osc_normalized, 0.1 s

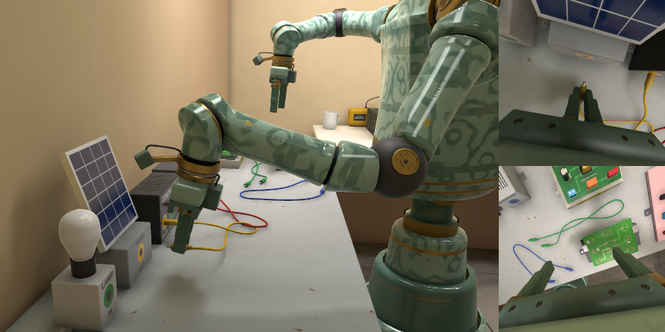R 392 -308 205, 7 0 -100, -18 -98 -1, 110. L 531 376 55, 23 -2 -97, -1 -100 2, 10. Base. Camera 365 1005 358, 8 -96 -26, -100 -9 1

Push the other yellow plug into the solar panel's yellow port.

[0.000, 0.000, 0.000, 0.000, 0.000, 0.000, -1.00, 0.020, 0.000, -0.017, 0.000, 0.000, 0.000, 0.99, 0.000, 0.000, 0.000]
